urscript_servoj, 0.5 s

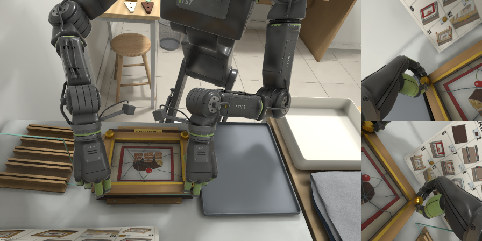R joints 65 20 -77 68 57 -48 1, 620 -49 860, 12 -11 -99, 69 72 0, 17, tips 15 31 124, 24 64 125, 6 62 125, -10 42 56, -22 42 51. L joints 28 16 -34 102 -2 -96 56, 519 160 862, 0 0 -100, -91 -42 0, 16, tips 15 -31 125, 25 -62 126, 6 -63 125, -10 -42 56, -22 -42 51. Torso joints 457. Base. Camera 828 210 1452, -64 -20 -75, -39 92 9
servoj([1.1322, 0.3565, -1.3379, 1.1949, 0.9893, -0.8339, 0.0223]) # right
rq_move(209) # right
set_thumb([0.015, 0.031, 0.124]) # right
set_index([0.024, 0.064, 0.125]) # right
set_middle([0.006, 0.062, 0.125]) # right
set_ring([-0.010, 0.042, 0.056]) # right
set_little([-0.022, 0.042, 0.051]) # right
servoj([0.4840, 0.2861, -0.5934, 1.7872, -0.0405, -1.6703, 0.9772]) # left
rq_move(211) # left
set_thumb([0.015, -0.031, 0.125]) # left
set_index([0.025, -0.062, 0.126]) # left
set_middle([0.006, -0.063, 0.125]) # left
set_ring([-0.010, -0.042, 0.056]) # left
set_little([-0.022, -0.042, 0.051]) # left
set_torso([0.457])
set_base([0.000, 0.000, 0.0000])

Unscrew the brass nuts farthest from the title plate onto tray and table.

servoj([1.0975, 0.3142, -1.3016, 1.2224, 0.7303, -0.9563, 0.3820]) # right
rq_move(188) # right
set_thumb([0.015, 0.026, 0.124]) # right
set_index([0.024, 0.068, 0.125]) # right
set_middle([0.006, 0.067, 0.125]) # right
set_ring([-0.011, 0.042, 0.056]) # right
set_little([-0.021, 0.041, 0.052]) # right
servoj([0.4682, 0.3747, -0.5898, 1.8123, 0.1199, -1.5145, 0.7957]) # left
rq_move(189) # left
set_thumb([0.015, -0.026, 0.124]) # left
set_index([0.025, -0.068, 0.126]) # left
set_middle([0.006, -0.068, 0.125]) # left
set_ring([-0.011, -0.043, 0.056]) # left
set_base([0.000, 0.000, 0.0001])
